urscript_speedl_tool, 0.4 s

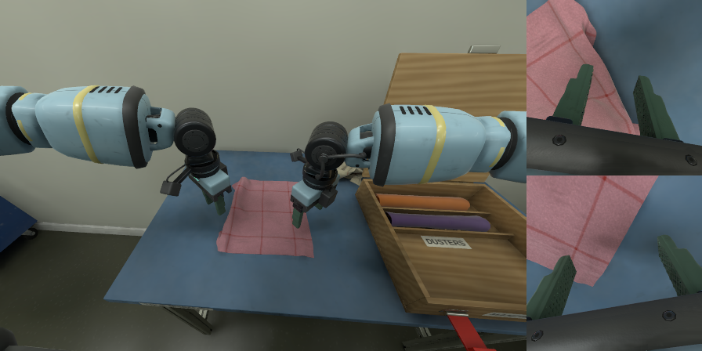R 119 384 278, 1 100 0, 77 -1 63, 80. L -126 365 292, 0 100 -1, -71 1 70, 40. Base. Head 5 42. Camera 449, 0 67 74, 100 0 0

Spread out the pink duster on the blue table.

speedl(in_tool([0.036, 0.030, 0.010, 0.00, 0.00, -0.66]), a=5) # right
rq_move(56) # right
speedl(in_tool([-0.031, 0.045, -0.007, -0.01, 0.00, 0.63]), a=5) # left
rq_move(161) # left
set_base([0.000, 0.000, 0.000])
set_head([0.00, 0.00])
